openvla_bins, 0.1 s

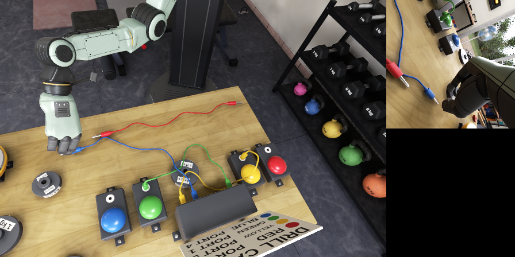R -381 48 639, -49 62 61, 47 78 -41, 11, tips 19 34 148, 20 78 150, 8 52 89, -13 49 79. Base. Camera 679, 12 -51 -85

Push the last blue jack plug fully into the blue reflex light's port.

127 128 128 128 128 128 26 128 128 128 128 128 128 128 128 128 128 128 128 128 128 128
